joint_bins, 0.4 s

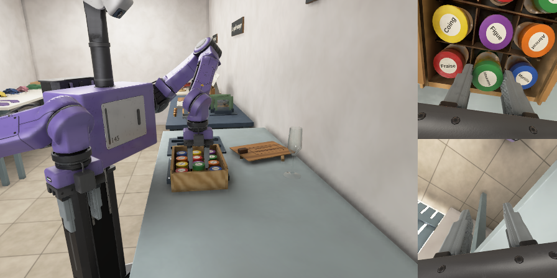R joints 104 101 91 138 -36 -127 96, 320 -360 108, 0 0 -100, 24 97 0, 46. L joints 137 26 53 124 -39 -71 37, 366 68 74, 0 0 -100, 85 52 0, 43. Torso joints 695. Base. Camera 773 -690 434, -42 86 -30, 90 43 -1

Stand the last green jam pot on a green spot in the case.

128 128 128 128 128 128 128 125 124 125 124 128 121 135 128 110 128 128 128 128
